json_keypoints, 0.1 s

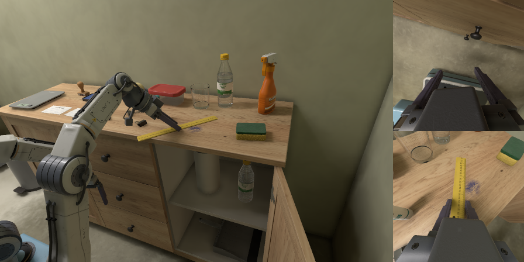R 762 -262 815, 46 -45 -76, -70 -72 0, 33. L 570 76 491, 0 0 -100, 34 -94 0, 80. Camera 135 -643 1216, 78 37 -51, 39 -92 -8
{"right": {"points": [706.0, -207.9, 906.3, 780.0, -243.0, 814.8, 743.2, -280.7, 814.6]}, "left": {"points": [570.4, 76.7, 610.9, 587.2, 29.4, 490.9, 553.0, 123.4, 490.8]}}

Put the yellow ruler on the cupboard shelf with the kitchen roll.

{"right": {"points": [706.1, -208.2, 916.1, 775.9, -247.0, 824.0, 745.9, -277.5, 824.1]}, "left": {"points": [570.4, 76.6, 610.9, 587.3, 29.4, 490.9, 553.0, 123.3, 490.8]}}
